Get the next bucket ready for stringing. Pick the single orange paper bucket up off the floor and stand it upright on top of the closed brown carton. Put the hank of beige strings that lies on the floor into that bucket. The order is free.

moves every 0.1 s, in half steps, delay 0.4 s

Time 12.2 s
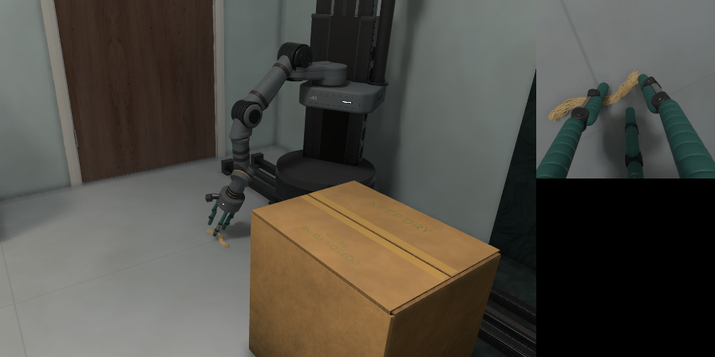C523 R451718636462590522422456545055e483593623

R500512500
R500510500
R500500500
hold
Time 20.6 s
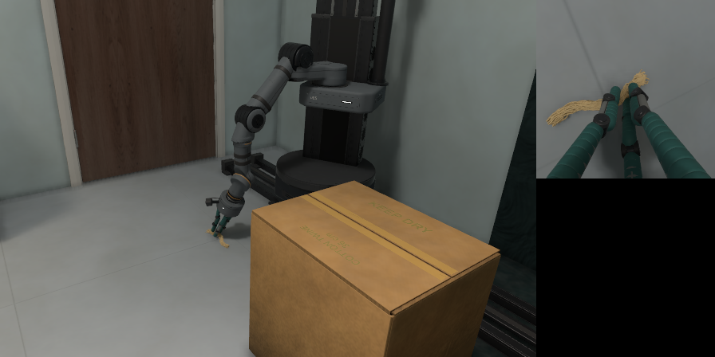C523 R451721635462590521422456545016e485596625

R525424479497482496500
R513462489
R504494497
hold
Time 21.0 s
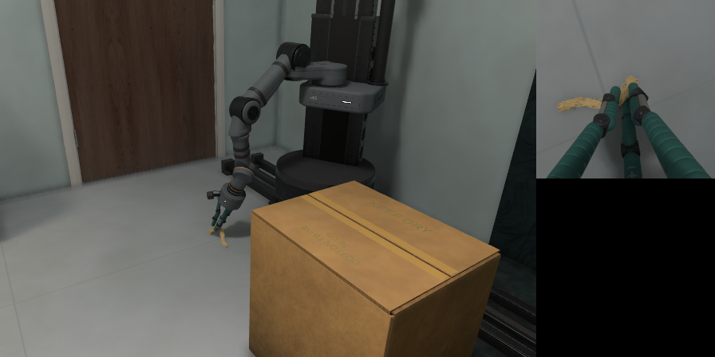C523 R452712634461590516419457539016e480586621

R500500500
hold
R500500500
hold
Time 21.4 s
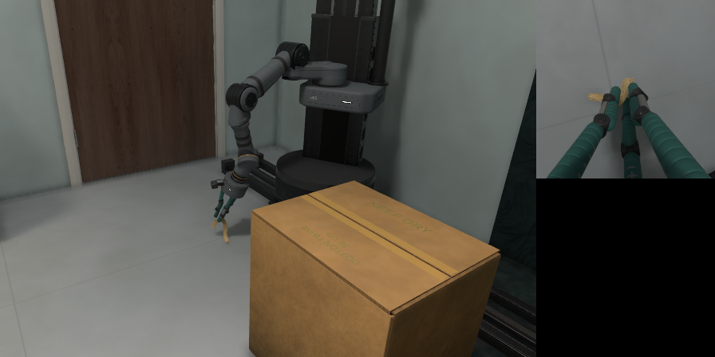C523 R455702631461591512415459533016e478576617

hold
hold
hold
R512476490498494499500
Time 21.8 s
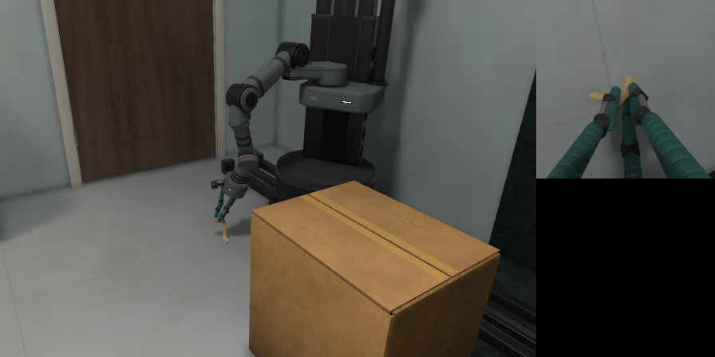C523 R455702631461591512415459533016e478576616

R522448480496486500500
R531426471496482500500
R538414466496478498500
R544410460495472497500
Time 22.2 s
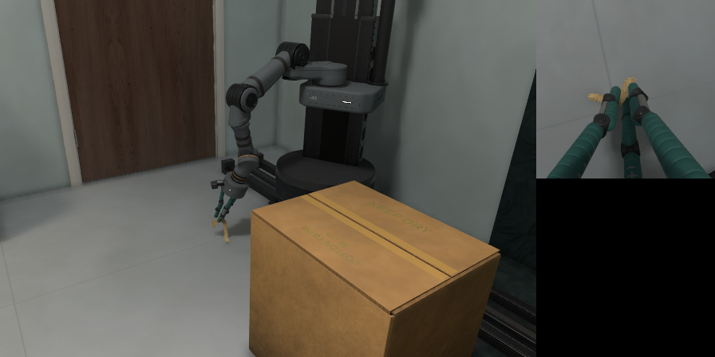C523 R455702631461591512415459533016e478575615

R547414457495470497500
R553422451495468497500
R561430444493468496500
R568442439493470496500
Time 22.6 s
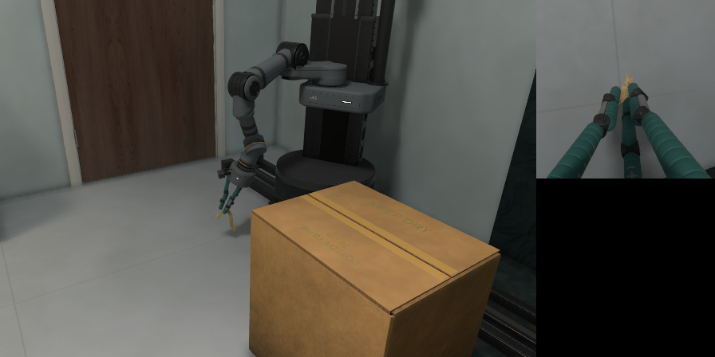C523 R463684624461592502410461521016e483559607

R572450436495470497500
R577460432495470497500
R579468431495472497500e594466468
R580476429494474499500e604466483
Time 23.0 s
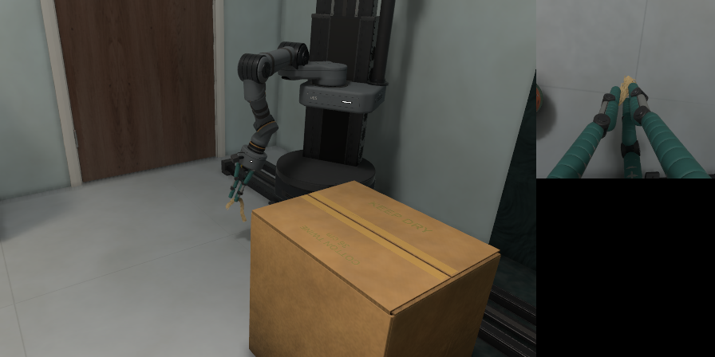C523 R476668613464593489407464501016e494545599

R581482427495476497500e598466499
R581488427495476497500e587476498
R583492428495478497500e581482488
R582498430495478497500
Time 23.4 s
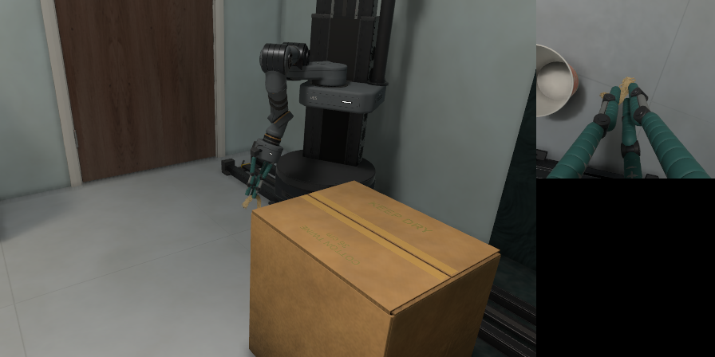C523 R493660599469592478408465482016e515537592

R576500434496480498500
R562500447496484498500
R543500462496488498500
R522500480
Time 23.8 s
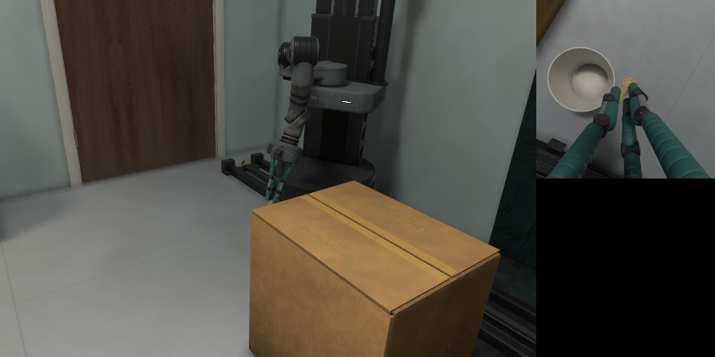C523 R509657585474592470411465470016e530533591

hold
hold
hold
hold
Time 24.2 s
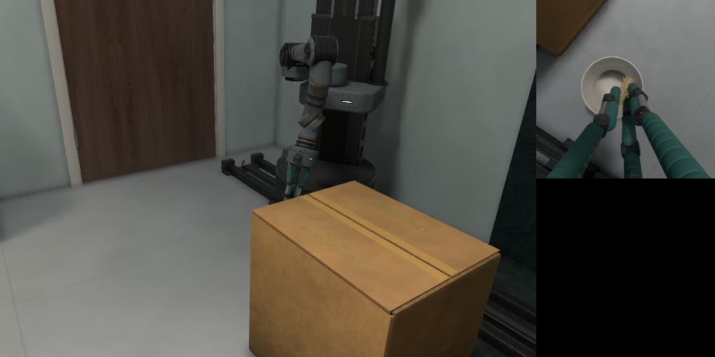C523 R523657574479591465415465460016e541532588

hold
hold
hold
hold
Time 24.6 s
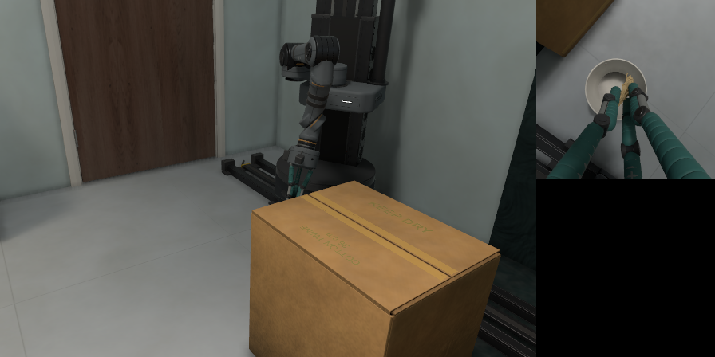C523 R524657573479591465415465460016e541532588

hold
R499524497
R501552494500498500500
R500574491
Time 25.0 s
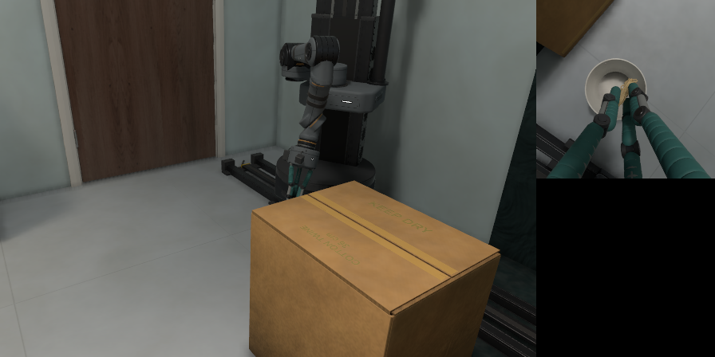C523 R524657573479591465415465460016e541532588

R501586489
R501592489501498498500
R500594491
R500594491
